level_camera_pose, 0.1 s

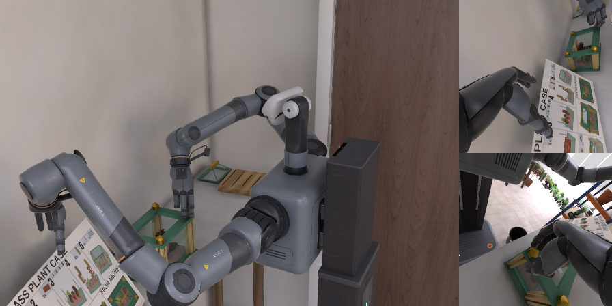R -155 845 1538, -2 100 0, 9 0 -100, 37, tips 15 17 124, 26 71 125, 6 72 125, -13 41 67. L -424 682 1126, 0 100 1, 37 1 -93, 96, tips 17 13 122, 29 -106 123, 6 -107 125, -18 -107 121. Camera 1015, -1 39 92, 100 3 0
R461711634498600500509500400037t500500500i500500500m500500500r500500500 L394671531500600501537501407096t500500500i500500500m500500500r500500500

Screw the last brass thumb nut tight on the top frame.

R461711634499600500552500414033t501505500i500500499m500499500 L394670531500600501537501407096
